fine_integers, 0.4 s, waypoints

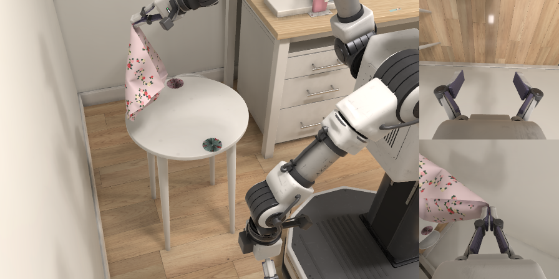R 683 -387 1077, 77 -40 -49, 49 -11 87, 1. L 564 248 802, 0 0 -100, 0 100 0, 96. Camera 813 688 1662, -21 -69 -70, -96 29 0
68329,-38658,107689,17477,12254,5783,136,56358,24800,80171,-5,-31411,-28,9600

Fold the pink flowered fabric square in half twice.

71668,-35554,112512,16037,11386,8491,183,56363,24793,80176,-5,-31421,-18,9600
